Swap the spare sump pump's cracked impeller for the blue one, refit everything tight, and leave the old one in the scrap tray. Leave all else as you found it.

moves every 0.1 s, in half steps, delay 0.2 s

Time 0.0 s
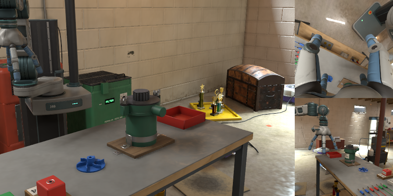C515 R379553556500600500588500548161t500407658i593500658m500593658r407500658e361497626

hold
R500494500
R500482500e500482500
R500466500e500464500
R500452500e500456500
R500448500e501458498
R500452500e501458498
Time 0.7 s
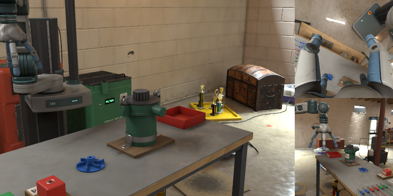C515 R379548556500600500588500548161t500407658i593500658m500593658r407500658e361493626

R500458500e500458500
R500460500e500458500
R500468500e499458502
R500482500e499468502
hold
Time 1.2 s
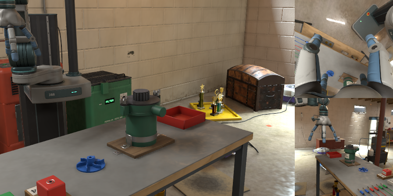C515 R379536556500600500588500548161t500407658i593500658m500593658r407500658e361482626

hold
hold
hold
hold
B505500502
B515500508
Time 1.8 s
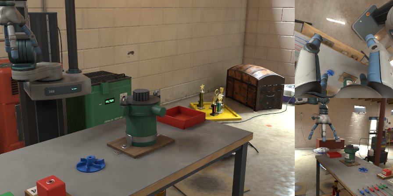C515 R379535556500600500588500548161t500407658i593500658m500593658r407500658e361478626

B528500515
B541501522
R504502498 B551501527
B557502530
B560502531
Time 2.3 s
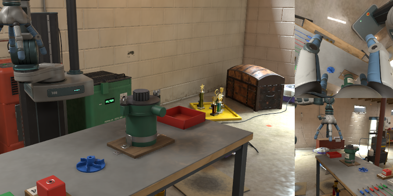C515 R389534547500600500586500552161t500407658i593500658m500593658r407500658e369478616

B560502530
B556501527
B549501524
B540501521
B529501515
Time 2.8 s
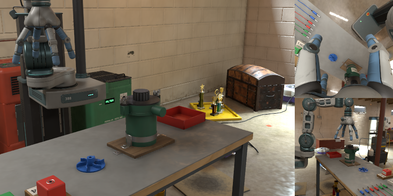C515 R422535523500600500579500561161t500407658i593500658m500593658r407500658e394478589

B516500507
hold
hold
R498498501
hold
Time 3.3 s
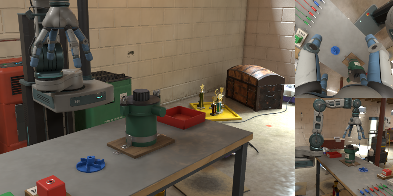C515 R437535514500600500576500565161t500407658i593500658m500593658r407500658e405478579

hold
hold
hold
hold
R519500507500510500500t500512500i488500500m500488500r512500500
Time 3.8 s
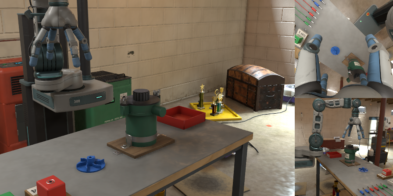C515 R436534514500600500576500565161t500407658i593500658m500593658r407500658e405478579

R540500516500524500500
R565500523500542500500t500511500i489500500m500489500r511500500
R580500529500558500500t500510499i490500499m500490499r510500499
R594502533500578500500t500511500i489500500m500490500r510500500
R599504536500592500500t500511500i489500500m500489500r511500500e559500507
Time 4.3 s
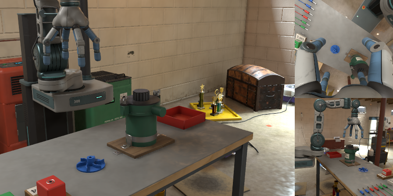C515 R446535518500600500589500545143t500420658i581500658m500581658r419500658e408477579

R602506536502602499500t500512500i489500500m500489500r511500500e562500510
R599506536502610499500t500511500i489500500m500489500r511500500
R599508536502612499500t500511500i489500500m500489500r511500500
R599514536500612500500t500512500i489500500m500489500r511500500
R599518536500608500500t500512500i489500500m500489500r511500500
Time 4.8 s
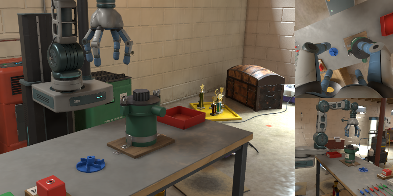C515 R473536528500600500590500457108t500438658i565500658m500565658r435500658e424478581

R598524534500602497500t500512500i489500500m500489500r511500500
R590532531500590497500t500512500i488500500m500488500r512500500
R576542527499574498500t500513500i488500500m500488500r512500500
R551546519499552498500t500506500i487500500m500487500r513500500
R528544511500534500500t500506500i493500500m500493500r511500500
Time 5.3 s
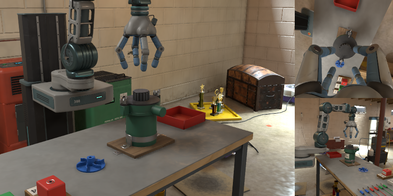C515 R498543537500600500521500402074t500456658i549500658m500549658r451500658e442478583

R508526503502518499500t500509497i487500496m500487496r513500496
Rt500502500i496500500m500496500r504500500
Rt500509497i484500495m500484495r514500495
Rt500497501i501500501m500501501r498500501
hold
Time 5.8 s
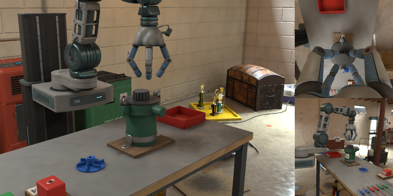C515 R504550539500600501498501400050t500466657i535500657m500535657r466500657e448479583

hold
R514500504
R531502508
R549504514497498500500
R560510517
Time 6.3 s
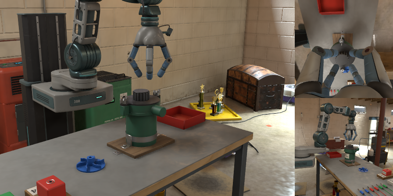C515 R506550539500600501499501400052t500464657i535500657m500535657r465500657e448479583

R569524522
R571540521500498500500
R549554514
R524560506
R506550500
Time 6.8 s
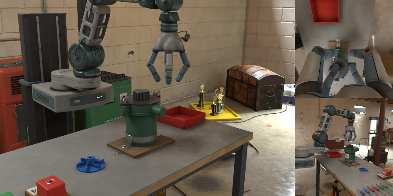C515 R523557544499600500500500400052t500464657i535500657m500535657r465500657e460482582

R503536500
R500520500
hold
hold
hold
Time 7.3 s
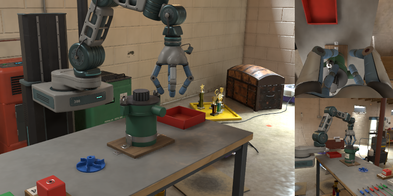C515 R524567544500600500500500400052t500464657i535500657m500536657r465500657e465484581

R505500522
R507500542
R494498548
R472498538
R455500518r498500501
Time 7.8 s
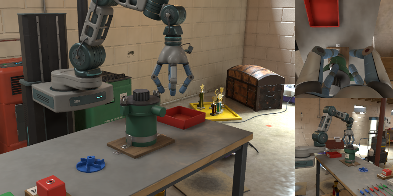C515 R525567550500600499500499400052t500464657i535500657m500536657r465500657e464483583

R452500496
R464500470r495500501
R482500455r494500502
R506500452
R527500461r496500501
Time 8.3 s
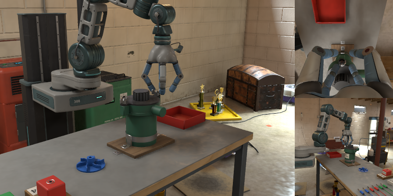C515 R516567550500600500500500400052t500464657i535500657m500536657r466500657e456480586

R542500482
R548500506
R539500530r504500499
R519500544r506500499
R493500551r508500498
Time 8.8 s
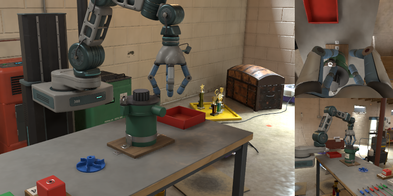C515 R524567545500600500500500400052t500464657i535500657m500536657r457500659e463483581

R471500546r506500499
R455500518
R451500492r498500501
R462500472r495500501
R481500456r494500502
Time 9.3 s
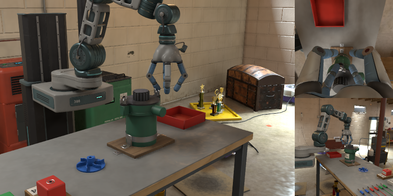C515 R519567553500600499501499400053t500464657i535500657m500536657r469500656e459481586

R506500452r493500502
R527500458
R544500483500500500500r498500500
R549500508
R537500531r503500499
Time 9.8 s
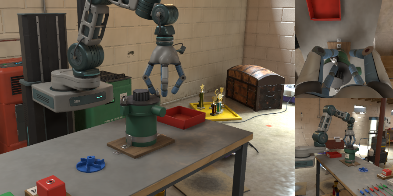C515 R519567544500600500500500400053t500464657i535500657m500536657r460500659e459482582

R519500544r505500499
R492500552r507500499
R471500546r505500499
R455500518
R451500492
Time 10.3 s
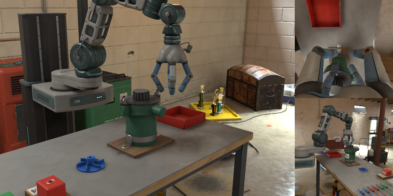C515 R524567552500600499501499400053t500464657i535500657m500536657r466500657e463482584

R464500470r496500501
R482500455r494500502
R508500451r494500502
R529500460r495500501
R544500483
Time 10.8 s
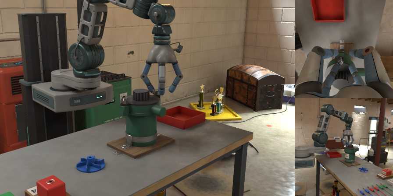C515 R516566547500600500500500400053t500464657i535500657m500536657r465500657e456480585

R548500509r501500500
R536500532
R518500545r505500499
R492500552r507500498
R470498545
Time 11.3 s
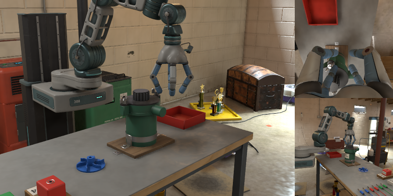C515 R525566546500600500500500400053t500464657i535500657m500536657r460500658e464483582

R455498515r501500500
R453500488
R465500469
R483500459
R494500471
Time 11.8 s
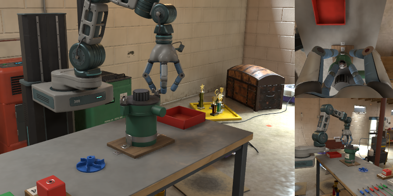C515 R516566552500600500500500400053t500464657i535500657m500536657r464500657e457480587

R495500488
R484498506
R475498514
R481498511
hold
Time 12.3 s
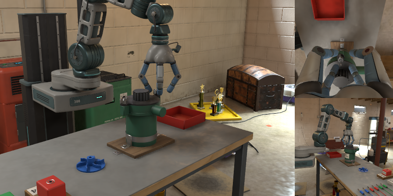C515 R513566548500600500500500400053t500464657i535500657m500536657r464500658e455480584

hold
hold
R500500500t500505500i495500500m500495500r506500500
Rt500511500i489500500m500489500r512500500
Rt500512500i489500500m500489500r512500500
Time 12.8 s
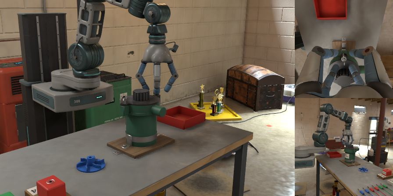C515 R511566549500600500500500400053t500464657i535500657m500536657r464500658e453479586

Rt500512500i489500500m500489500r512500500
Rt500512500i488500500m500488500r512500500
Rt500511500i488500500m500488500r511500500
Rt500502499i497500499m500497499r504500498
Rt500506497i492500496m500492496r509500495
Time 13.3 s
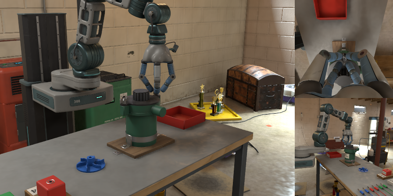C515 R511566549500600500500500400019t500482658i519500657m500520657r481500658e453479586

Rt500507496i490500494m500490494r511500494
Rm500490496r511500496
Ri491500496
Rr510500496
Rm500491496r510500495
